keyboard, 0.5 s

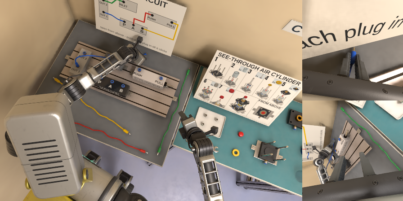R 201 988 239, -19 70 69, 38 70 -61, 33. L 31 1160 629, 44 80 42, 67 2 -74, 12. Base. Camera 1182, 6 95 30, 100 -6 0

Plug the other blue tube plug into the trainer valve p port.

L> a26 r49 s25 i11 e18 j14 x12
